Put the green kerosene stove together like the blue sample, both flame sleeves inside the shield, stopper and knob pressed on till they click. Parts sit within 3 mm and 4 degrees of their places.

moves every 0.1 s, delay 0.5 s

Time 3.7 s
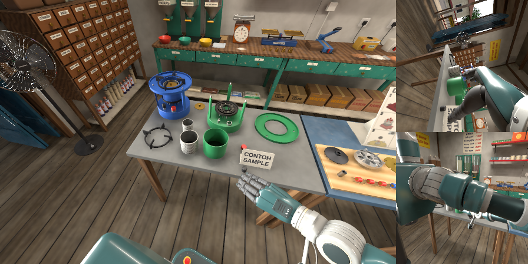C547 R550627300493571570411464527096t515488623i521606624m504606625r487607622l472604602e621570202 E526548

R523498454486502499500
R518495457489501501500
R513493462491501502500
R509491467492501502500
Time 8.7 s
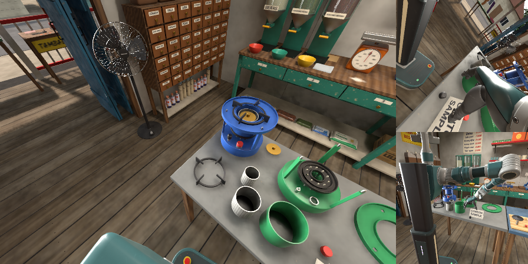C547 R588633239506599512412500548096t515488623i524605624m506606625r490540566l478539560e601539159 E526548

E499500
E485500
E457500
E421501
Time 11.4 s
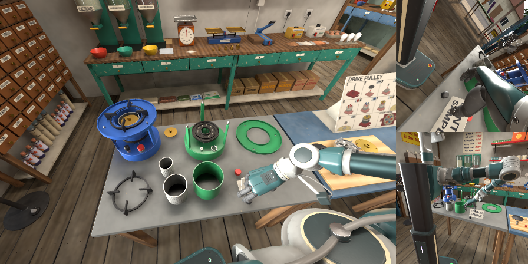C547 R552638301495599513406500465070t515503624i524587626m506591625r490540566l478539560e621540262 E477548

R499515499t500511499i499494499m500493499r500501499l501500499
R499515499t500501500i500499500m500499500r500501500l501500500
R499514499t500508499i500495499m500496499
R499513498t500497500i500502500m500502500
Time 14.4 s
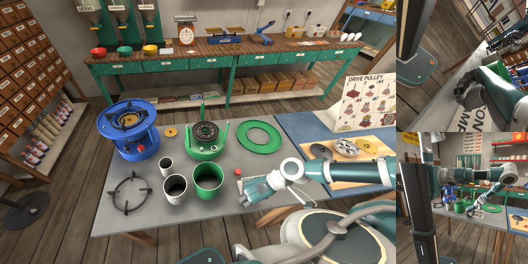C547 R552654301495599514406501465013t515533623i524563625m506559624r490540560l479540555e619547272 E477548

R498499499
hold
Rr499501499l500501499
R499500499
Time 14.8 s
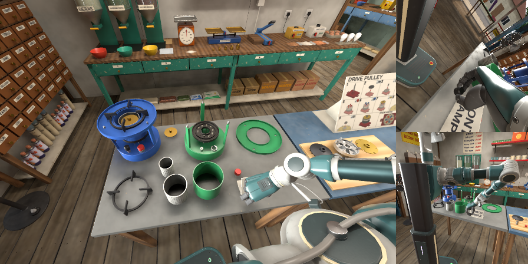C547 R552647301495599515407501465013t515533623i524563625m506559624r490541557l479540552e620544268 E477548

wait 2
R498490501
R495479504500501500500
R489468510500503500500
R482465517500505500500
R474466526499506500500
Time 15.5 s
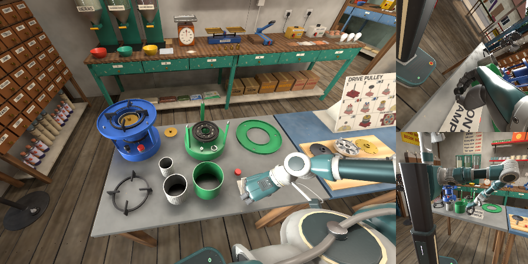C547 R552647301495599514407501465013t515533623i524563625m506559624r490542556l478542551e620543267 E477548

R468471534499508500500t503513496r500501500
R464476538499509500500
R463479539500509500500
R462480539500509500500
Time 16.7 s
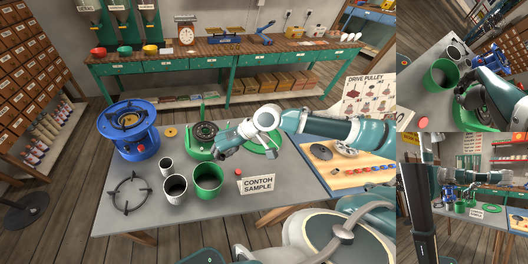C547 R523619332499599513401500490013t516533623i524563625m506559624r490543556l478542551e613555287 E477548

R495536504t504521492i497485495m500494497
R500530498t503522492i498484494m500493497
R500521497t502515496i498487496m500497499
R500511498t502514496
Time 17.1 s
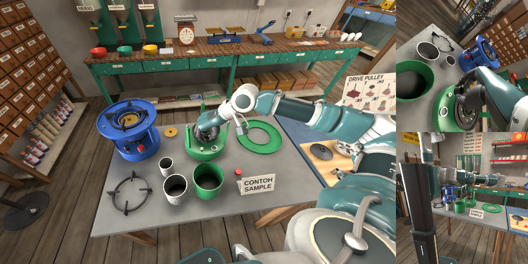C547 R508614347500599512400500503013t516533623i524563625m505558623r490543556l478542551e603562303 E477548

hold
Rt502515495
hold
hold
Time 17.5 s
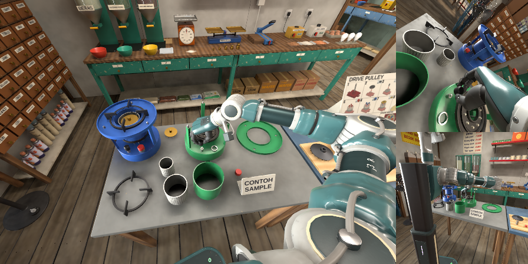C547 R504627351500599512400500506012t516533623i523563625m506558623r490543556l478542551e598568307 E477548

hold
hold
R500499498
hold
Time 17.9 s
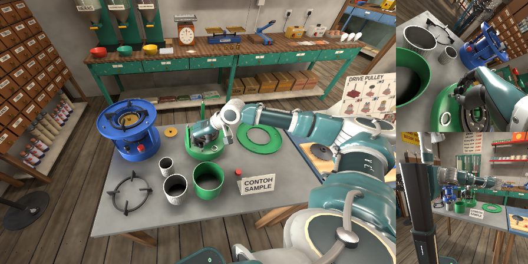C547 R505630351500599512400500506013t516533624i523563626m506558624r490543556l478542551e598569307 E477548

hold
R499499498
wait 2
R501503501500501501500
R503506503
R504510503
R502511502500500501500
R500509500
R499506499t501515495
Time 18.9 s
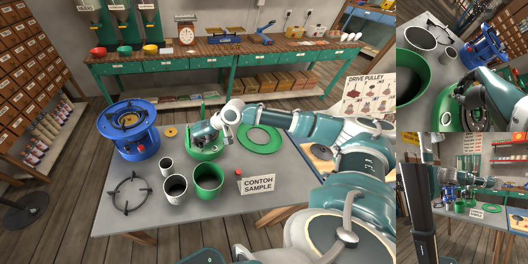C547 R505629351500599512400500506012t516533624i523563626m506558624r490543556l478542551e598568307 E477548

hold
hold
hold
hold
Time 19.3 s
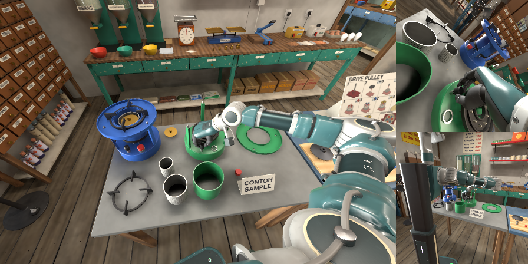C547 R506633353499599512400499507012t516533624i523563626m506558624r490543556l478542551e598569306 E477548

hold
R500499499500499500500t501507498i499493498m500499500
Rt501500500i500499500m500499500
R499499499t500499500i500501500m500501500
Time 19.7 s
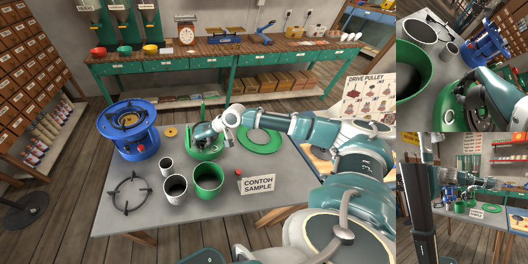C547 R506635353499599512400498507012t515533624i523563626m506558624r490543556l478542551e598570306 E477548

R499498499500501500500t500499500i500502500m500502500
R499495499498501500500t499498500i500502500m500503500
R499491499496500500500t500498500i500503500m500503500
R499489500494500500500t500494500i500505500m500508501r500498503l501498502
R499488500494500499500t500495500i500503500r500499503l500499503
R500489499495500499500m501506501r500498507l501498506
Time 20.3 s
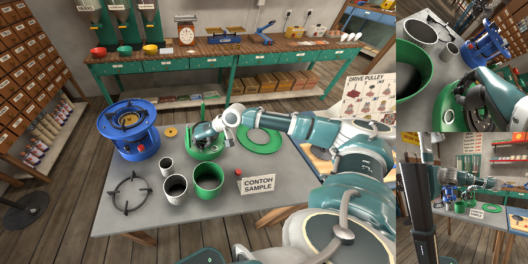C547 R506635353499599511400498506015t516531624i523564626m506558624r490543556l478542551e598570306 E477548

R499491499496500500500m501503500r500500504l500499503
R499495499m501503500
Rm500503500r500500502l501499503
Rl501499503
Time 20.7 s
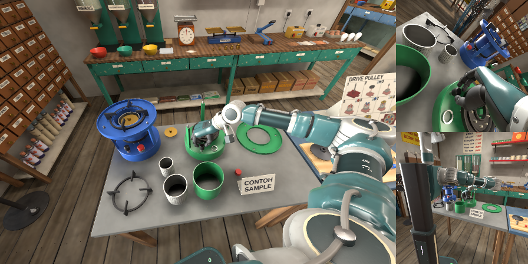C547 R506632353499600506400498507021t515529624i523568626m506563624r490543557l478542551e597570307 E477548

Rm500504500r500500502
Rt500502500i500495499m500499500r500499503l500500502
Rt500504500i500493499m500496500r500499502
hold
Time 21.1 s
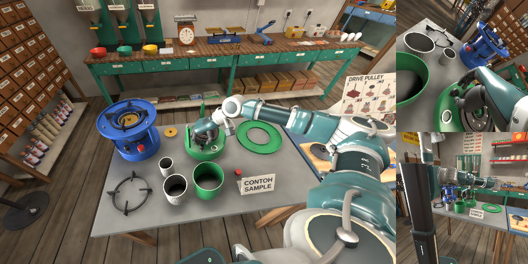C547 R506629353499600501400499507028t515525624i523569626m507567625r490541562l478540556e596569308 E477548

Rt500504500i500496500m500496500
Rt500504500i500496500m500496500
Ri500496500
Rt500503500i500496500m500496500
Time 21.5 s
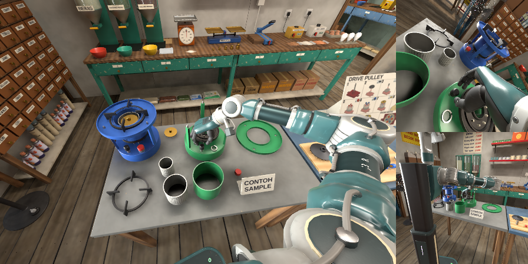C547 R506629353499600500400499507028t515525624i523568626m507568625r490541565l479539559e596569308 E477548

Rt499504500i500496500m500496500
Ri500496500m500496500
Rt500504500i500495500m500496500
Rt500504500i500495500m500496500
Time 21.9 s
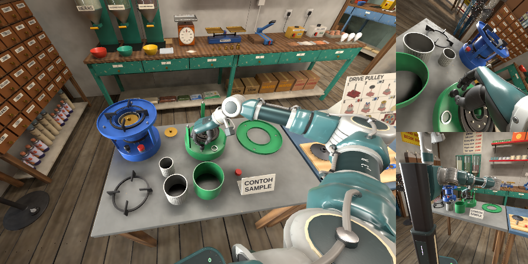C547 R506629353499600501400499507017t515530624i524561625m507563625r490540566l479539560e597569308 E477548

Rt500504500i500495500m500496500
Rt500504500m500496500
Rt500504500m500496500
Rt500504500
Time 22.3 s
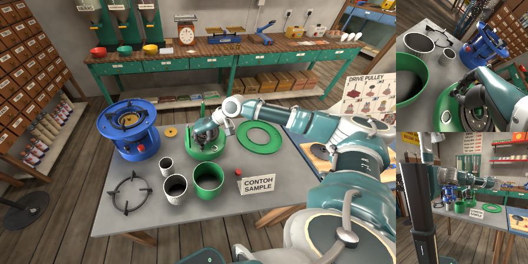C547 R506629353499600501400499507009t515533624i524557625m507559625r490540566l479539560e597569308 E477548

R500502499t500504499i499498499
R500504499t502519492i497490496m499492495r500500498l500500498
R499507498t503525488i497487494m498488493r500500497l501500497
R499509498t502515494i498492497m499493496r500500497
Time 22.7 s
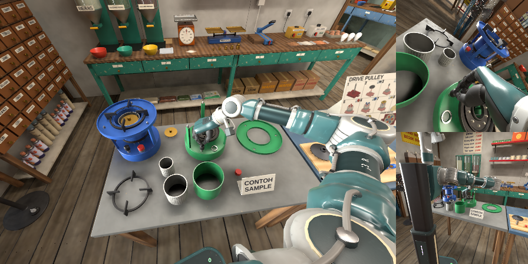C547 R506629353499600500400499507000t515538624i524551625m507553625r490540566l479539560e597569308 E477548

R499511498t501505498i499497499m500498499r500500497l501501497
R500513498t501503499m502499500r500500497
R500514499t502504499l500501498
R500515500r500501499
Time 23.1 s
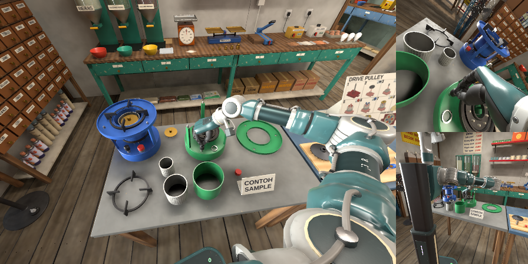C547 R506629353499600500400499507000t515541624i523550625m507551625r490540566l479539560e597570308 E477548

Rr500501501l500500501
R501515500
hold
Rr500500501l500500501
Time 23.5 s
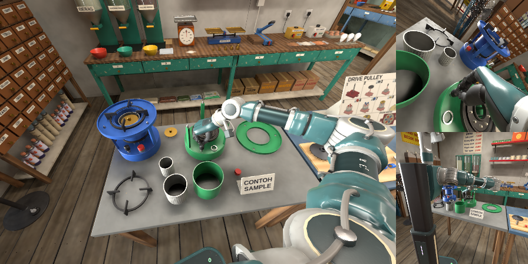C547 R505631354498600501400498507000t513542623i523546624m506550624r490540562l479540556e596570309 E477548

R501514500
R501506500t502499500i501507502m500506501r500500501l500500501
R501494500t502486501i502520503m501519502r500500502l500500502e502492500
R500477500t501476501i502528502m501523501r500499503e502490500
R499459499t501478500i501525500m500522500r500500502e504486499
R502449495i499515499r500500502l500500501
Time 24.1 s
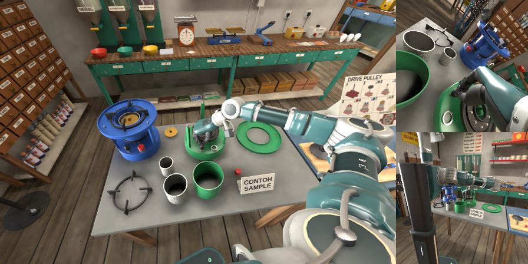C547 R505631354498600501400498507000t513541624i523546624m506549624r490541562l479540556e596571310 E477548

R505449493500500500500m499511500r500500501
R518471488498500499500t500498500m499507500
R533499482496501500500m500502500l501499501
R542520479495501500500m500499500
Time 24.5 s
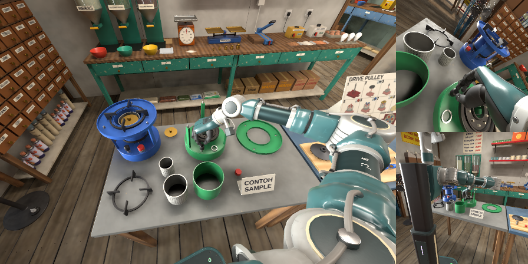C547 R506628353499600500400499507018t515530625i525562626m507565626r490541564l478540558e597568308 E477548

R542528478496501500500
R539532479496501500500
R537533479496502501500
R538532479496502501500
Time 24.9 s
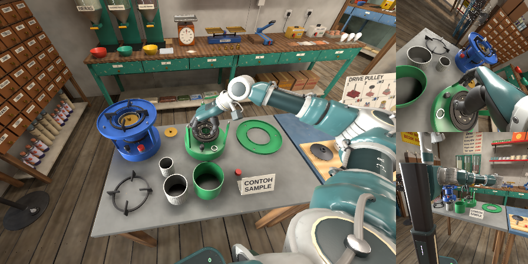C547 R508611352499600500400499507045t515517624i524577625m506578625r490540566l478540559e600563306 E477548

R538532480496501500500
R532531483496501500500
R523528487
R515522491
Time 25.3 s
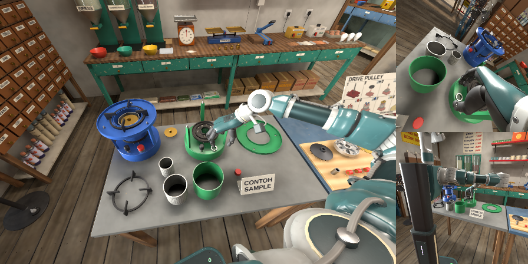C547 R526620343499600494400499509046t515516624i524577625m506578625r490540566l479539560e610559293 E477548

R509515494499500500500
R504507496
hold
hold
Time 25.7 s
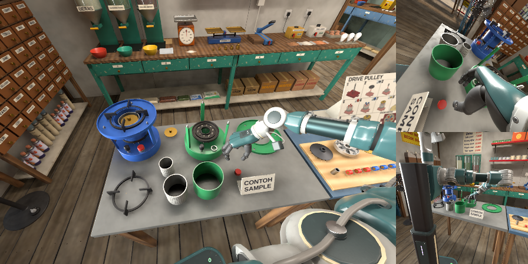C547 R541634335498599488401499511046t515516624i524577625m506578625r490540566l479539560e615554285 E477548

hold
hold
R499508499
R499518498
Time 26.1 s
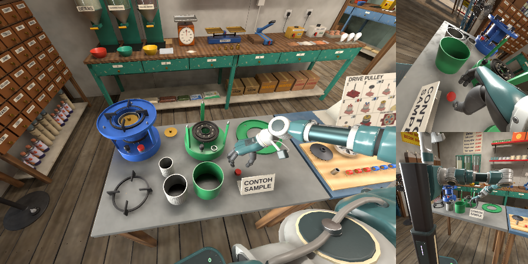C547 R546641333498599486401499511046t515516624i524577625m506578625r490540566l479539560e615554284 E477548

R499527497501501499500
R499529497
R499524497
R499516497
R500507499
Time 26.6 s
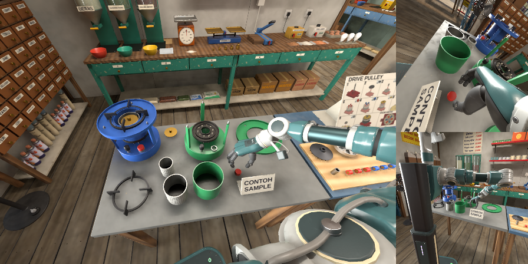C547 R546642333498599487401499511046t515516624i524577625m506578625r490540566l479539560e615554284 E477548

hold
hold
hold
hold
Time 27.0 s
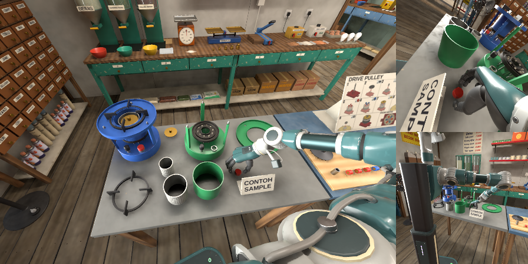C547 R546654332498599487401500512046t515516624i524577625m506578625r490540566l479539560e613558287 E477548

Rt500506500i500494500m500495500
Rt500511500i500489500m500489500
Rt500512500i500488500m500488500
Rt500511500i500488500m500488500
Rt500504500i500494500m500495500
Rt500498499i500500499m500495500
Rt501510497i499494498m500497498r500500499l500500499
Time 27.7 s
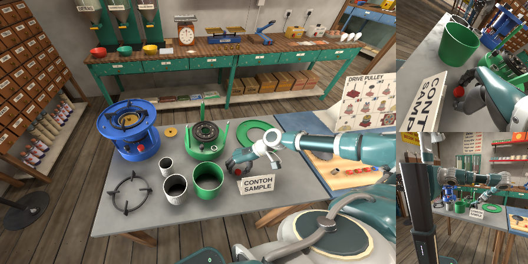C547 R546655332498599487401500512044t515517624i524576625m506577625r490540566l479539560e613559288 E477548

Rt502521494i498490497m500494497r500500497l500500497
Rt503525492i498488496m500493496
Rt502519495i498490497m500494498r500500497l501500497
Ri498489497m500493497r500500497l501501497
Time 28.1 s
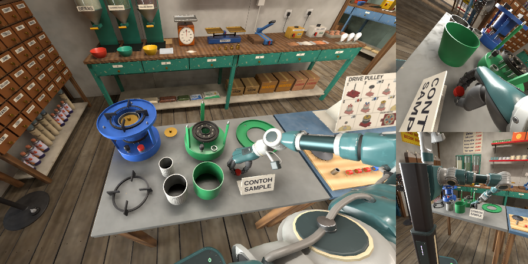C547 R546655332498599487401500512023t515526625i524565626m506564626r490540566l479539560e613559288 E477548

Rt502517495
R499497498r500500497l500500498
R499491498r500500497l500500498
R499485499
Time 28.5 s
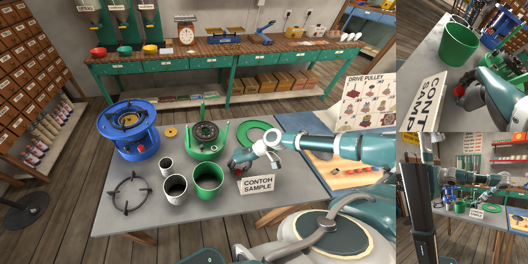C547 R546655332498599487401500512021t515528624i524565626m506563625r490540564l479539557e613559288 E477548

R499481499r500501497l500501498
R500482499
R499486499
R499492499r499501499l500501499
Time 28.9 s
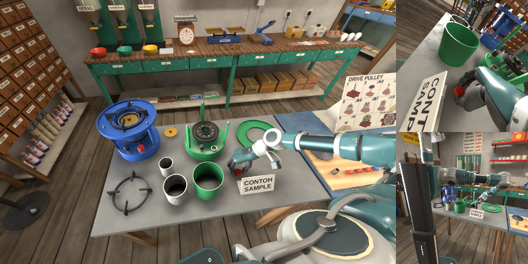C547 R546655332498599487401500512021t515528624i524565626m506563625r490540561l479540555e613559288 E477548

hold
R500499499
Rt503518495i498488497r500501499
hold
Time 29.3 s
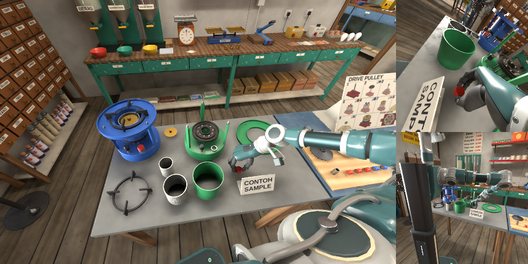C547 R546648332498599488401500512021t515528624i524565626m506563624r491541558l479540552e614556286 E477548

hold
R498497499500503500500
R497494499500508500500
R496491499500513500500
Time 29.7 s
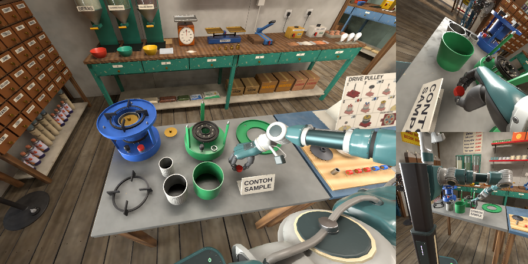C547 R546646332498599487401500512021t515528624i524565626m506563624r490542557l478541551e614555285 E477548

R496489500500516500500
R495488500501518500500
R494488500501519500500
R493489500500520500500
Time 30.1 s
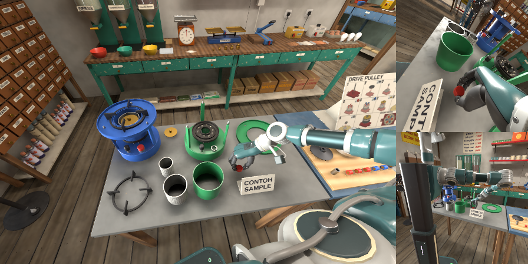C547 R546646332498599487401500513021t515528624i524565626m506563624r490542556l478541551e615555285 E477548

R493489501500521500500e503494491
R492490501500521499500
R492490501500521499500
R491491500500521500500t502517495i498488496m500494498r500501500
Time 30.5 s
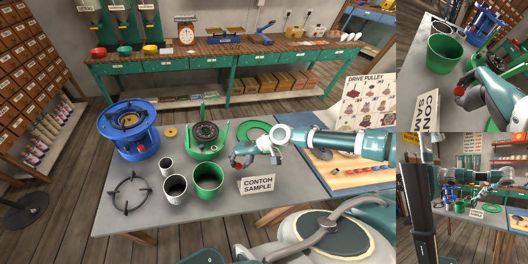C547 R544641333495599489407500537021t515528624i524565626m506563624r490542556l478541551e616551281 E477548

R491491500500521500500
R491492501500521500500t503520494i498486496m500493498
R491493501500521500500t503523493i498485495m499492497
R491493502500521500500t503520493i498487495m499493497
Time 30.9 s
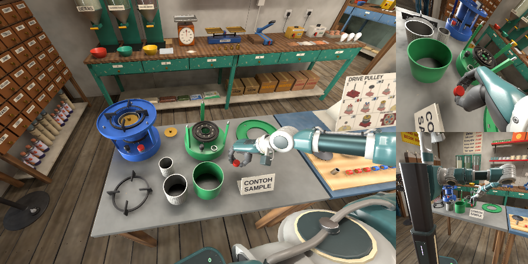C547 R542637334493599491422500562021t515528624i524565626m506563624r490542556l478541551e617548278 E477548

R491493502500520499500t503522493i497486495m499492497
R491494502501520499500t503525491i497484494m500491496
R491495502501521500500i497484495
R491495502500521500500
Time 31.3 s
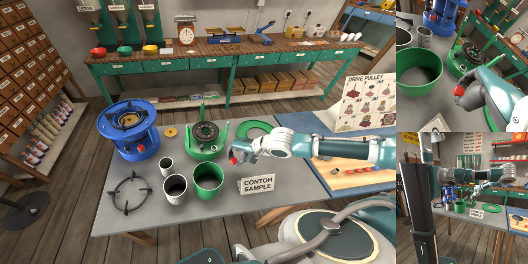C547 R538634334490599493443500582020t515528624i525565626m506563625r490543556l478541551e618547277 E477548

R491495502500521500500
R491496502500520499500
R491497502500520499500
R490497503500520499500
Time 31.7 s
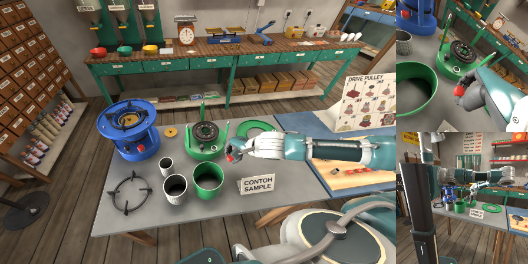C547 R535631335489599497469500595020t515529624i525565626m506562625r490543556l478541551e617550279 E477548

R490498503500521499500
R491498503500521499500
R492499503500520499500
R492499503500520499500e480514524
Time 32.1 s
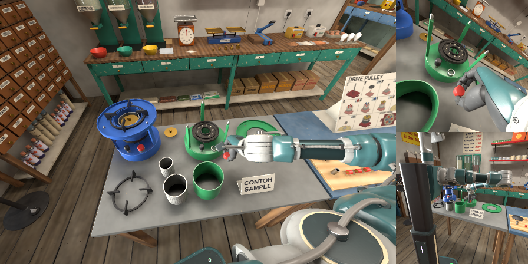C547 R532630337488599500498500600020t515529624i525565626m506562625r490543556l478541551e614556286 E477548

R491499504500520500500
R491499505500520499500
R492501504500520499500t504521493i497485495m500493497
R492501505500520499500t504518495i497487496m500494498
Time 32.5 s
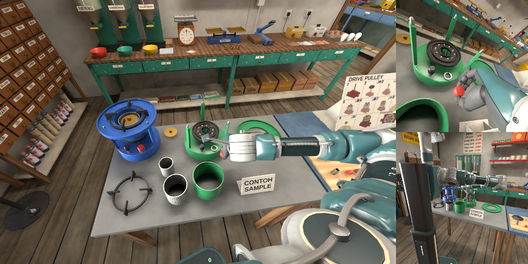C547 R528629339489599503527500596020t515529624i525565626m506562625r490543556l478541551e607564296 E477548

R493501505500520499500t503517495m500495498
R493501505500520499500
R493502505500521500500
R493503506500521500500e478503515
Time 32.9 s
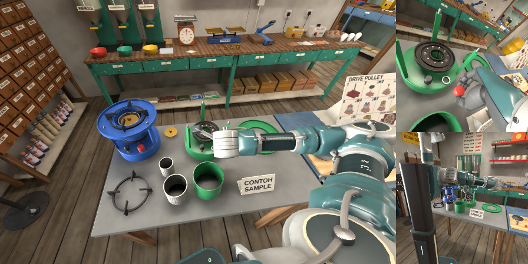C547 R525629340490599506550500586020t515529624i525565626m506562625r490543556l478541551e598570306 E477548

R494503507500520499500e479490518
R494503510500515499500e482488515
R494505512500511500500e486494510
R496507513500506500500e491501505
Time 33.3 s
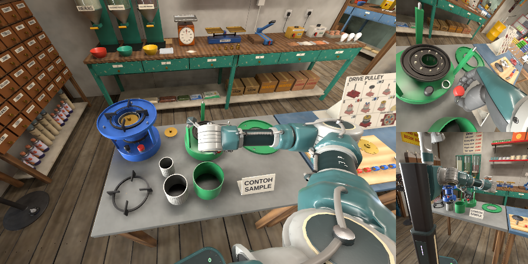C547 R523629343493599508573499568020t516528624i524565626m506562625r490543556l478541551e589576313 E477548

R497506512e494501503
R498504506e498500501
R499501501
hold
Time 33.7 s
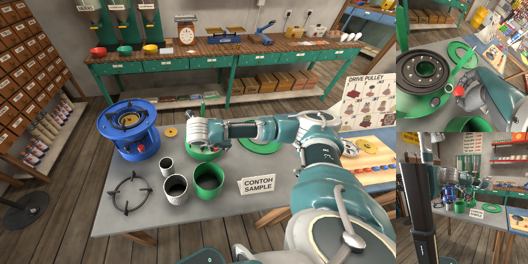C547 R520632347496599509590499545020t516528624i524565626m506562625r490543556l478541551e580575319 E477548

hold
hold
R501502501
R502506503501500499500
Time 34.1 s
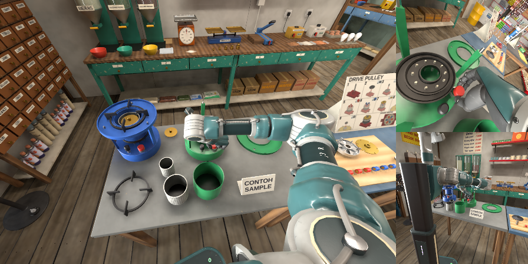C547 R519634351496599510591499541020t516528624i524565626m506562625r490543556l478541551e577575321 E477548

R502509502
R501510501
R500508500
R500505499
hold
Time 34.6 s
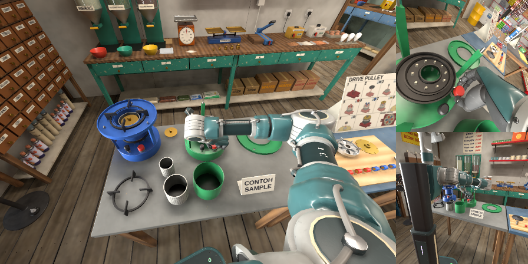C547 R520635352496599510591499541020t516528624i524565626m506562625r490543556l478541551e577575321 E477548

hold
hold
Rt501517495
hold
